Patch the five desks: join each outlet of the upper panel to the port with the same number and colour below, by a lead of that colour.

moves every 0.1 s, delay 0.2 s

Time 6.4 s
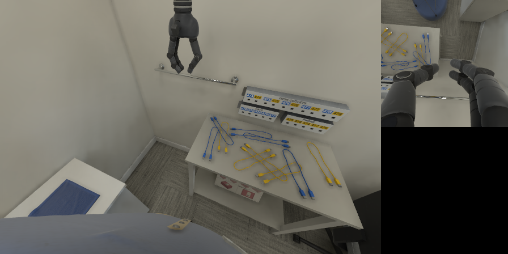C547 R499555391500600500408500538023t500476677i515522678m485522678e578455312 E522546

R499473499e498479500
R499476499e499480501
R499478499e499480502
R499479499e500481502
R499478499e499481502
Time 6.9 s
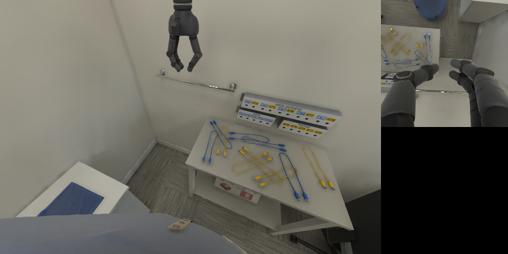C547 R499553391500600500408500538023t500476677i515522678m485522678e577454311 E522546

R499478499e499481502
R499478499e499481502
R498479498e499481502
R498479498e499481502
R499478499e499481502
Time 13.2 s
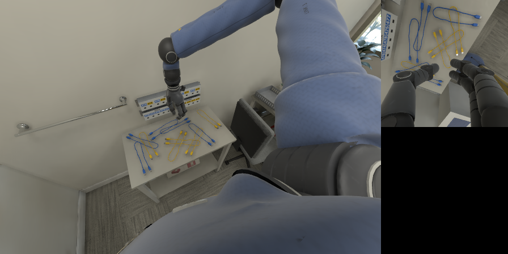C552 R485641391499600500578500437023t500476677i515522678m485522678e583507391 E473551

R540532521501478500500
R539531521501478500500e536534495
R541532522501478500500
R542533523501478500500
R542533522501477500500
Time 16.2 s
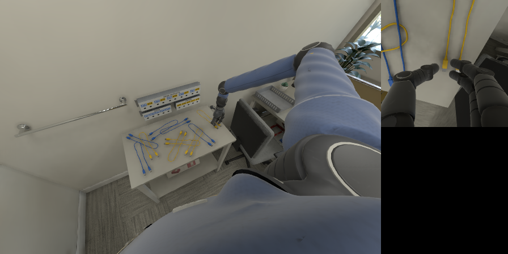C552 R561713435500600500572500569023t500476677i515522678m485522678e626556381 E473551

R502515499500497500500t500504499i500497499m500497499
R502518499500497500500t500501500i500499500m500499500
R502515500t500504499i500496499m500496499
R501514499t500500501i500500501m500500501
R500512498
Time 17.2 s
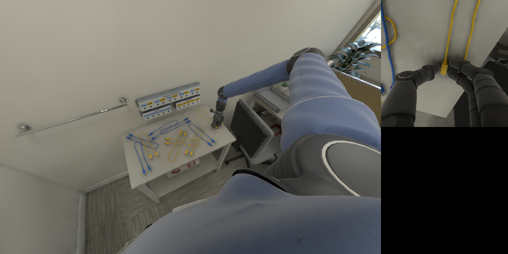C552 R562723435500600500570500571018t500479676i515520678m485519677e623561383 E473551

R500497498t500496501i500503501m500504501
R500493498m500505501
R500493498t500498501m500502501
Rt500501500i500501500m500499500
R500498498i500499500
R500500498i500499500
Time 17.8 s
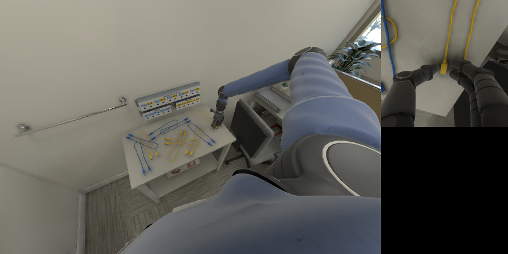C552 R562722435500600500570500571024t500475677i515522678m485523678e623560382 E473551

R500503499
R499504499
R499502499
hold
hold
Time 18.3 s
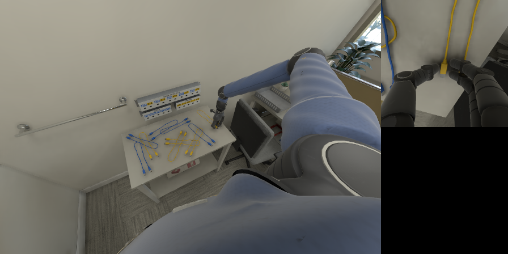C552 R563723435500600500570500571022t500477677i515521678m485521678e623561383 E473551

Rt500505500i500495500m500495500
hold
Rt500505500i500495500
Rt500505500i500495500m500495500
Rt500505500i500495500m500495500
Rt500500499i500499500m500495500
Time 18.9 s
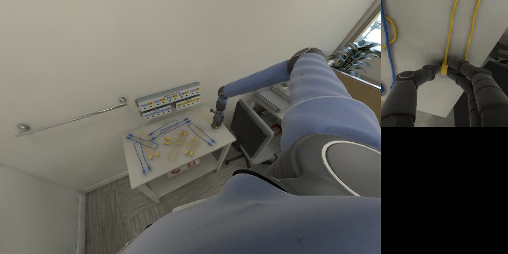C552 R562723435500600500570500571013t500481677i515517678m485517678e623561383 E473551

Rt500503499i500498499m500499499
Rt500507497i500496498m500497498
Rt500511497i500494498m500496498
Rt500510497m500495498
Ri500494498
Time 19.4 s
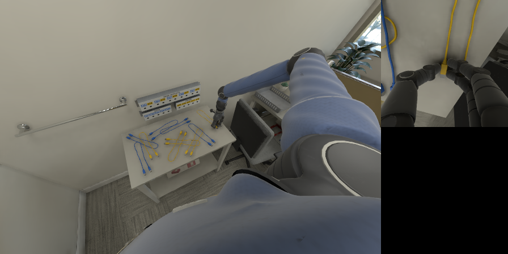C552 R562723435500600500570500571010t500482676i515515678m485515678e623561383 E473551

Rm500494498
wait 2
R500496498t500513494i500490496m500491496
R500490498t500516493i500487495m500488495
R500482498t500514494i500489496m500490496
R500476499t500509496i500494498m500492497
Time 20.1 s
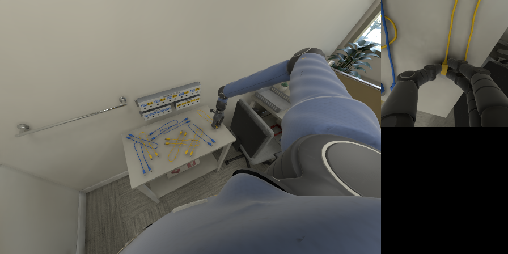C552 R563722435500600500570500571007t500484676i515514677m485514677e624561382 E473551

R498467500t500504499m500494498
R496460500m500495499
R492460504500506500500t500504498i500498499
R488463507499514499500t500505498i500497499m500495498e495487504
R480463511498525499500t500506497m500494497e486488509
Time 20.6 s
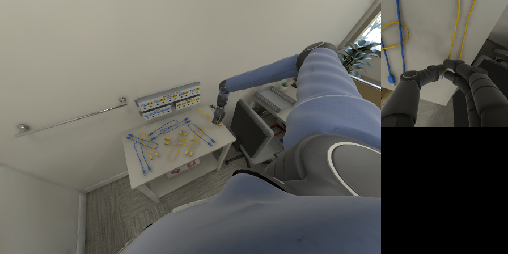C552 R561707435500600501571500571000t500492673i515507675m485509676e629553379 E473551

R473458515497534498500i500497499
R470455518497539498500t500507496i500497498m500493497
R469455518497540499500t500508496i500496498
R469453519497540499500m500493497
R469452519497540500500e478489511
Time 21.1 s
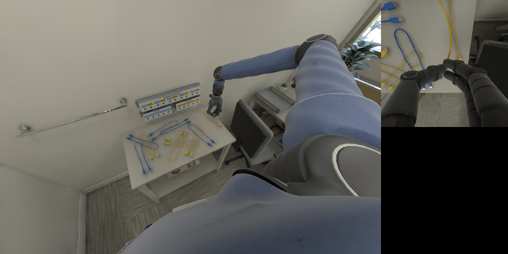C552 R550688443501600497597500523000t500492673i515505674m485509676e622549384 E473551

R470451519497540500500
R473449518498540500500
R476446517498540500500
R481446515498540501500
R484443515499540501500e493486502
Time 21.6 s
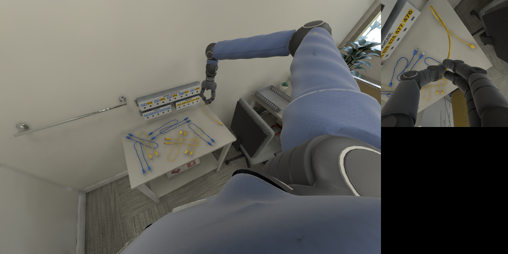C552 R535660453496600494587501451000t500492673i515505674m485509676e614540387 E473551

R488440514499540500500e494483501
R491437513499540500500e493481501
R496436512500539500500e496480499
R499434511500539499500e493470498
R501435509500538499500e493461495
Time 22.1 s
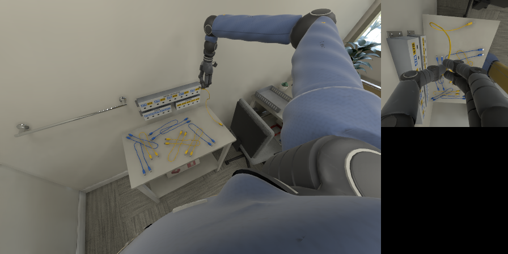C552 R528629461490599497532500405000t500492673i515505674m485509676e613531386 E473551

R506437504500538500500e497456491
R513441497499537500500e502456487
R519446490499536500500e509458482
R524454484500534499500e515464479
R528460479500532499500e519469477
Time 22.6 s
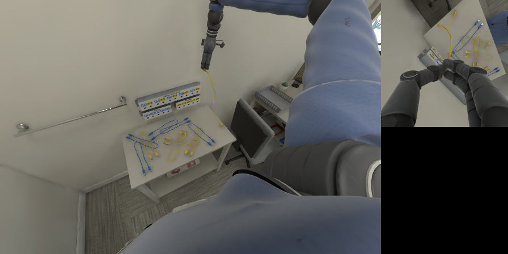C552 R532597464490599504463500407000t500492673i515505674m485509676e615508379 E473551

R531466475499529500500e522473475
R533474472499525500500e526479473
R535482469499521499500e528484472
R537489465499517499500e532490471
R537496462499513499500e536497470
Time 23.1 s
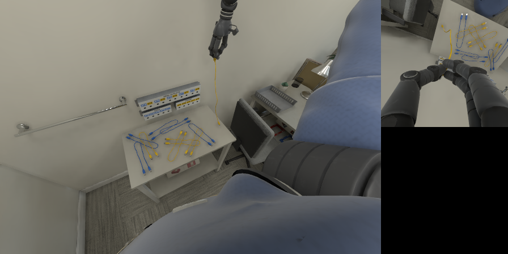C552 R548579453493599508421500439000t500492673i515505674m485509676e630494364 E473551

R532501466499509500500e531501474
R523501475499506500500e521502481
R512500486e510501491
R503499494
hold
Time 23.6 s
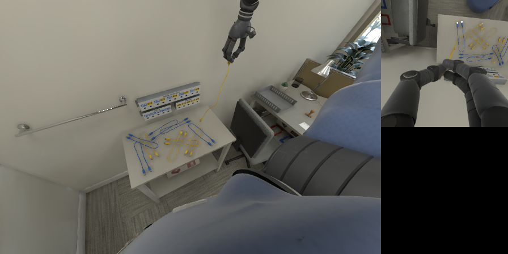C551 R564578438495599509411499455000t500492673i515505674m485509676e644494352 E473551

hold
hold
hold
R501498497
R501498497
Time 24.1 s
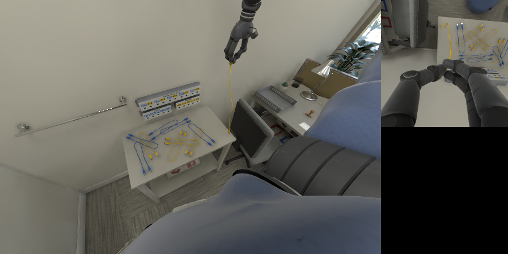C552 R565579437495600509411500455000t500492673i515505674m485509676e645494351 E473551

R500498497
hold
hold
hold
hold
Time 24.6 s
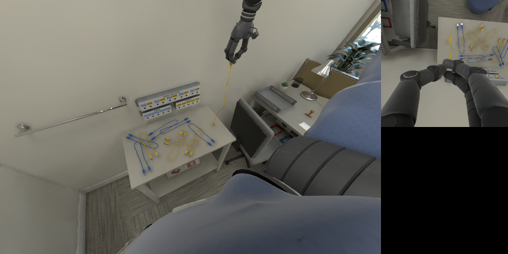C552 R565579437495600509411500455000t500492673i515505674m485509676e645494351 E473551

hold
hold
hold
hold
hold
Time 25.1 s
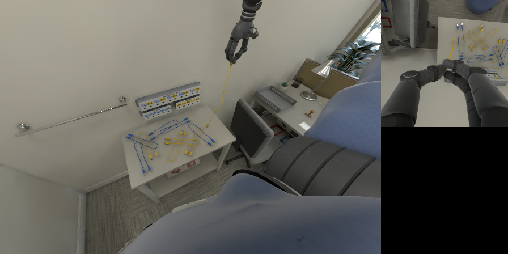C552 R565579437495600508411500455000t500492673i515505674m485509676e645494351 E473551

hold
hold
hold
hold
hold
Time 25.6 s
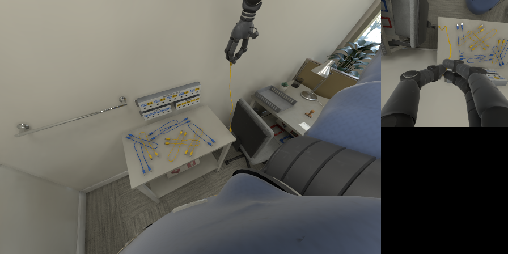C552 R565579437495600508411500455000t500492673i515505674m485509676e645494351 E473551

hold
hold
hold
R499509498
R499521500e501509504
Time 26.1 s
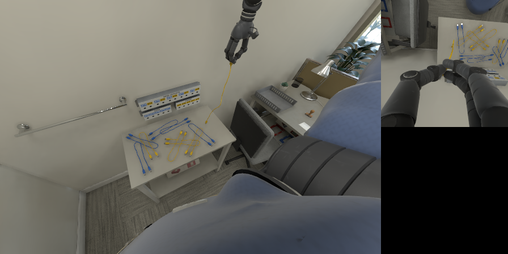C552 R565579437495600508411500455000t500492673i515505674m485509676e645494351 E473551

R499536504e500514508
R498547509e498518512
R497555515e494520517
R497557521e490520520
R497557526501499500500e485519523
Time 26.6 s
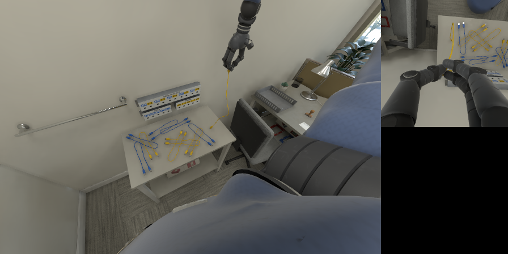C552 R565596440496600508411500455000t500492673i515505674m485509676e643500357 E473551

R498555530e481518524
R497553532501498501500e478517525
R496554533
R494554531
R490555528502499500500e470524528
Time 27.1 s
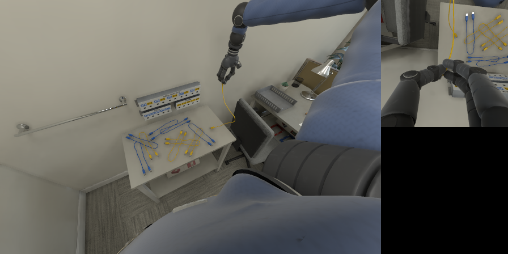C552 R563627456496600507412499453000t500492673i515505674m485509676e631508370 E473551

R482555522502498500500e466525529
R473554515502498500500e464526528
R465552506501498500500e464527526
R458548497501498500500e462527525
R453543489501498500500e463525522
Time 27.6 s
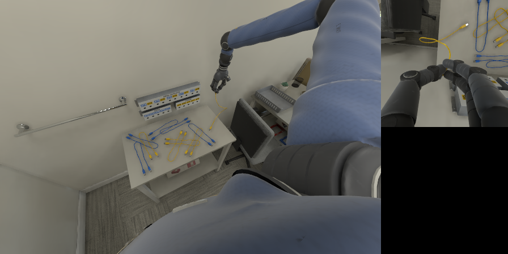C552 R554657468496600507413500451000t500492673i515505674m485509676e613519384 E473551

R450540484500498500500e465526519
R452535484500498500500e473535516
R457532486500498500500e482547513
R465528492500499500500e486547510
R473524498e486543508
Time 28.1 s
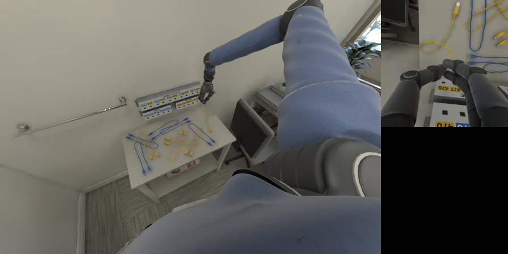C552 R531680463497600506415501448000t500492673i515505674m485509676e598535393 E473551

R480520506e485537506
R486518512
R489513515
R491504515
R494502507
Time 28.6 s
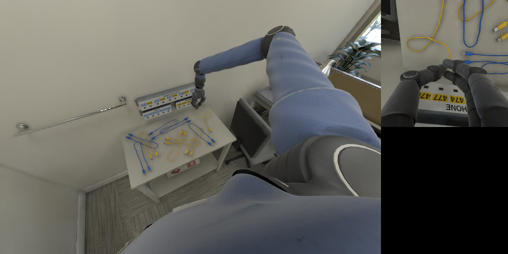C552 R519691465498600505415501447000t500492673i515505674m485509676e589549396 E473551

hold
R500498499
hold
hold
hold
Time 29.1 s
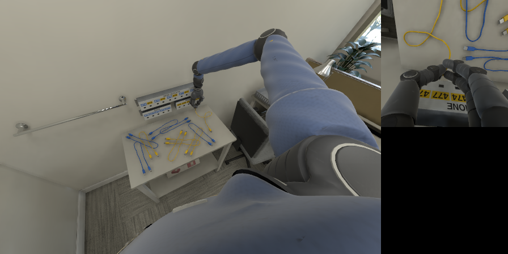C552 R517693469497600506415501447000t500492673i515505674m485509676e587550397 E473551

R499498499
R499498500
hold
hold
hold
R503494490
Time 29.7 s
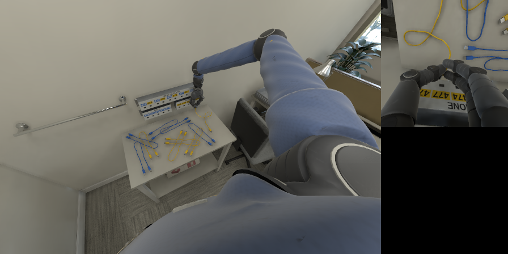C552 R517693469497600506415501447000t500492673i515505674m485509676e587550397 E473551

R507491482
R510493476
R511500473
R509518475501500501500
R505534479501500502500e507519498
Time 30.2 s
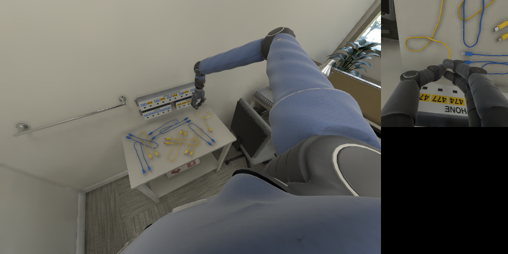C552 R521691461497600506415501447000t500492673i515505674m485509676e596548395 E473551

R504541482
R502537487501500501500
R502532491
R501528494501500501500
R500522496
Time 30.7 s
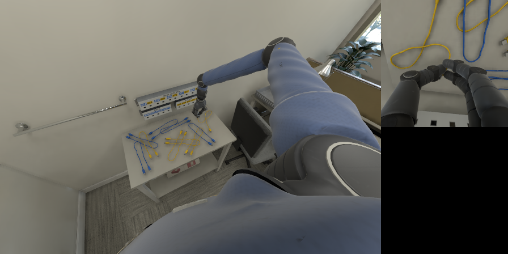C552 R523710453496600508415500447000t500492673i515505674m485509676e597558394 E473551

R500517497e491513502
R500512499
R500510499
R500506498t500508496
Rm500492497
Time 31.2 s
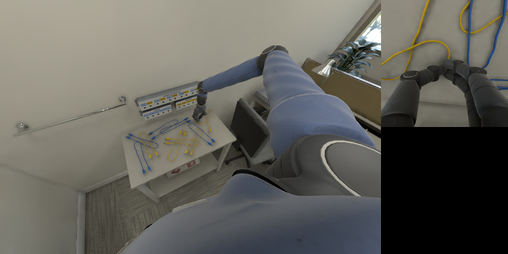C552 R523720453495600508415500447000t500493673i515504674m485509676e595564394 E473551

hold
hold
Rt500505498i500499500m500494498
Rt500497501i500507502m500501500
Rt500487504i500515504m500510502
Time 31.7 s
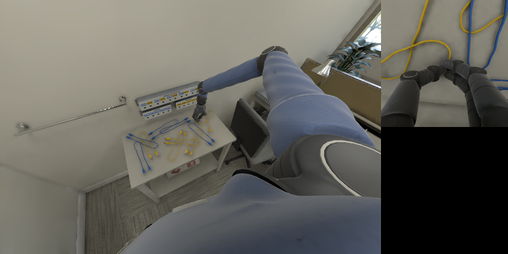C552 R523720453495600508415500447000t500493672i515504674m485510676e595564395 E473551

Rt500483504i500518504m500513502
Rt500482505i500519505m500512502
Rt500492502i500520506m500509501
Rt500498500i500516504
Ri500513503m500502500
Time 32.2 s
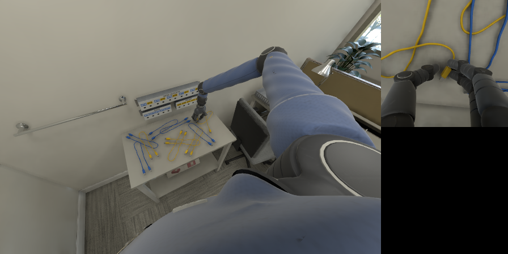C552 R523721453495600508415500447023t500476677i515519677m485524678e595565394 E473551

R499499498i500511503m500499500
hold
R499496498m500496499
R499491498m500495499
R499485499i500506502
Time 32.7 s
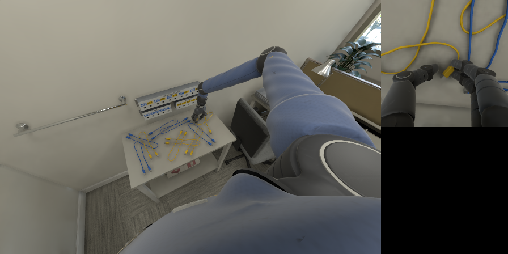C552 R523721453495600508415500447028t500476676i515526678m485527679e595564394 E473551

R499481499i500502501m500495499
R500480499i500499500
R500481499i500494499m500499500
R500485499i500492498
Rm500501500e497497501
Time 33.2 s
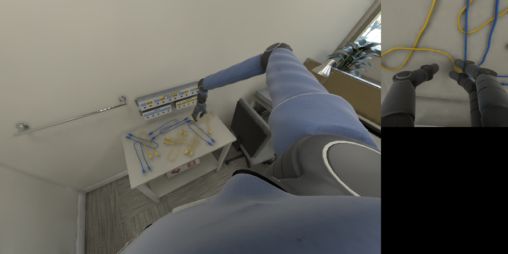C552 R523712453495600508415500447027t500476676i515529680m485521678e598560394 E473551

hold
Rm500501500
hold
hold
hold
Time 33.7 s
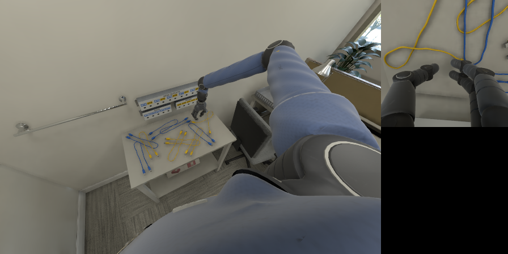C552 R523711453495600508415500447024t500476676i515523678m485522678e598558394 E473551

hold
hold
hold
hold
hold
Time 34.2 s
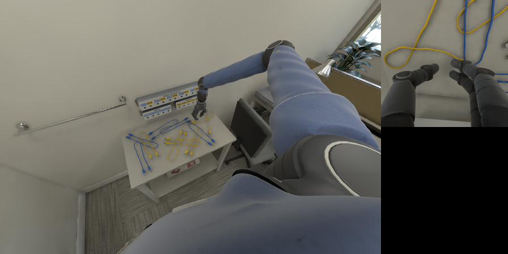C552 R523711453495600508415500447024t500476676i515523678m485522678e598558394 E473551

R497496497500495500500e498507501
R494494496499488499500e498508500
R491492495499481499500e494504502
R489491494498476498500
R486489494498471497500
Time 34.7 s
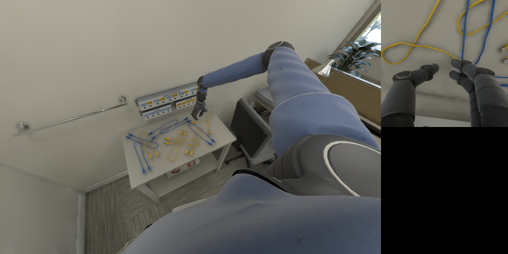C552 R521710451495600506425500434024t500476676i515523678m485522678e598559394 E473551

R486490494498468497500e483501505
R487492494499467497500
R489495494499469497500
R488497495499475497500
R489503494499483498500e483508504
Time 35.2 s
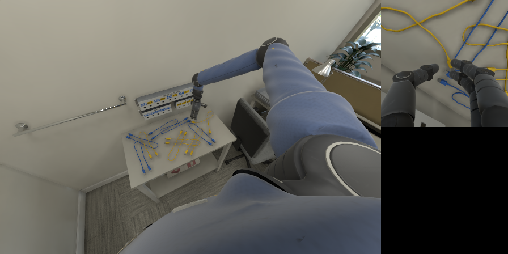C552 R515705449498600501472500404024t500476676i515523678m485522678e590556396 E473551

R492510495500491499500e492519501
R497516497e494520500
R499511498e494515501
hold
hold
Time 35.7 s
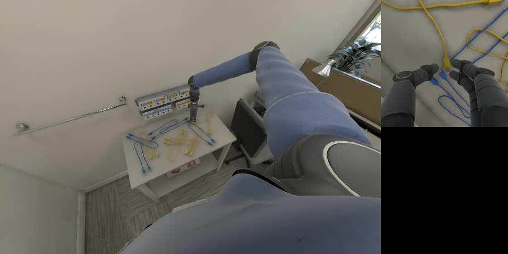C552 R511712447500600500488500401024t500476676i515523678m485522678e585561397 E473551

hold
hold
R500499499
hold
R501499499
hold
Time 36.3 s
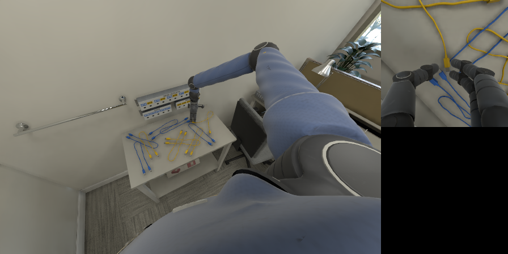C552 R511711447500600500488500401024t500476676i515523678m485522678e586561397 E473551

hold
hold
R500500498501496503500t500501500i500498499m500499500
R500503497501492506500t500504499i500495499m500497499
R502506495501488510500t500501500i500498500m500499500
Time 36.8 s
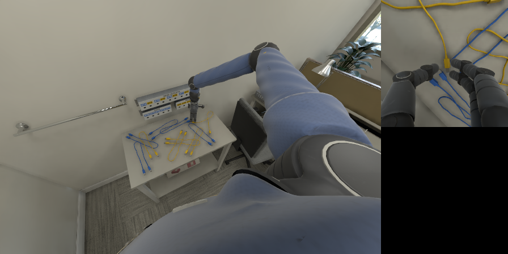C552 R512712447498600500490500401024t500476676i515523678m485522678e587561397 E473551

R502507495502485512500t500504499i500497499m500497499
R502507495501484513500t500499501i500502501m500501501
R501507496501486512500
R501508497500491508500
R500509497500496504500i500501500
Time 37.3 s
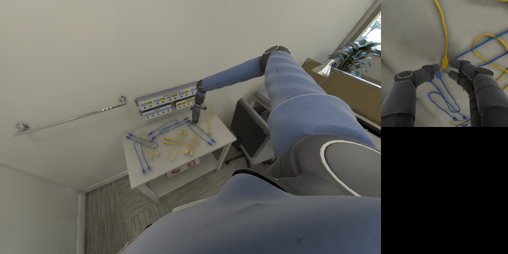C552 R512716446479598499515502401020t500478676i515521678m485521678e599564393 E473551

R499510498
R500510499
R500506499
hold
hold
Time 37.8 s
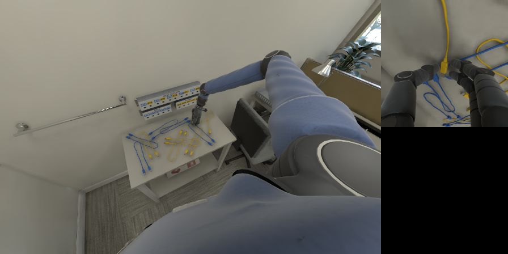C552 R512720446476597498518502402022t500477677i515522677m485522678e599568393 E473551

hold
R501498499e498499501
R501493499
R501493499i500500501
R501495498
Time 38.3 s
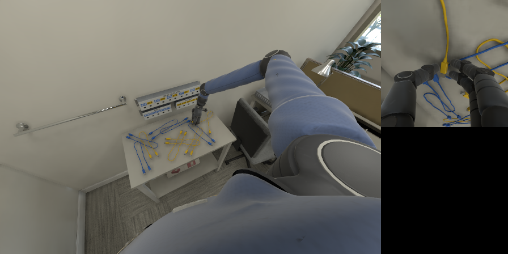C552 R512720446476597498518502402022t500477677i515522678m485522678e599566393 E473551

R501499498
R500501499
R500503499
R500504499
hold
